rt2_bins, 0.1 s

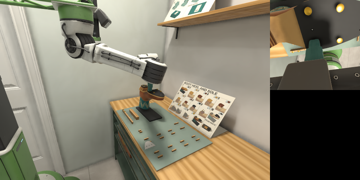R 779 48 1051, 0 0 -100, 0 -100 0, 0. Base. Camera 286 -680 1365, 42 84 -35, 90 -44 2

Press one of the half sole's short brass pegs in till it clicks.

0 129 123 133 128 128 128 254 128 128 128
